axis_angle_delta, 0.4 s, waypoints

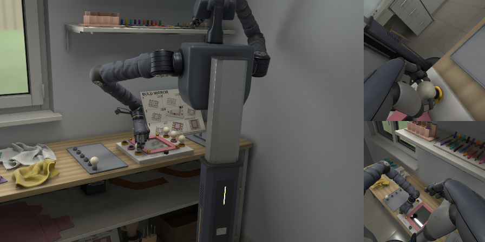R 289 -28 1459, -33 38 -87, 76 65 0, 96, tips 15 -12 123, 21 106 124, 4 106 125, -13 107 122, -28 104 102. L 334 269 834, 0 -1 -100, 99 12 0, 29, tips 16 -25 124, 24 -69 125, 6 -69 125, -9 -40 59, -21 -39 54. Base. Camera -1414 618 1503, 91 -30 -28, -30 -95 5

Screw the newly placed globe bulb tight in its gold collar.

right position: -0.1 0.0 0.0; rotation: 0.15 0.00 -0.99 0.3; thumb: 0.0 0.0 0.0
left position: -0.1 0.0 0.0; rotation: 0.00 0.00 -1.00 52.8; gripper: 1.5; thumb: -0.1 -0.7 -0.1; index: -0.1 0.3 0.0; middle: 0.1 0.4 -0.1; ring: 0.0 0.0 -0.1; little: 0.0 -0.1 -0.2
base: 0.0 0.0 0.0
